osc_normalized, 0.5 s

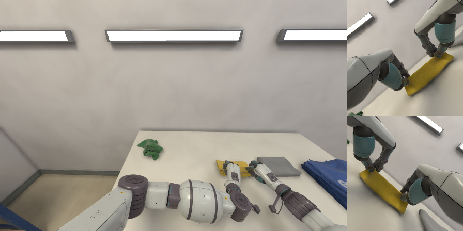R 633 -480 865, 70 4 -72, 69 23 69, 0, tips 22 45 154, 30 65 156, 5 65 154. L 634 -336 866, 70 -7 -71, -68 26 -69, 0, tips 21 -46 153, 31 -63 155, 7 -63 155. Base. Head 0 30. Camera 172 0 1525, 87 0 -50, 0 -100 0

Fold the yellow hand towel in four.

[-0.066, 0.004, -0.115, 0.000, 0.000, 0.000, 1.00, 0.000, 0.000, 0.000, 0.000, 0.000, 0.000, 0.000, 0.000, 0.000, -0.069, 0.003, -0.116, 0.000, 0.000, 0.000, 1.00, 0.000, 0.000, 0.000, 0.000, 0.000, 0.000, 0.000, 0.000, 0.000, 0.000, 0.000, 0.000, 0.000, 0.000]
